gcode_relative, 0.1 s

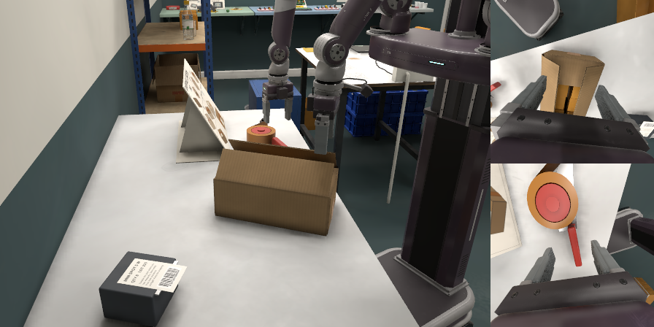R 363 -364 888, -1 0 -100, -98 19 1, 70. L 517 50 980, -1 0 -100, 77 64 0, 94. Base. Camera 1206 797 1397, -47 -77 -43, -85 53 -1

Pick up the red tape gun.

T1 G91 G1 X-0.5 Y-0.1 Z-0.8
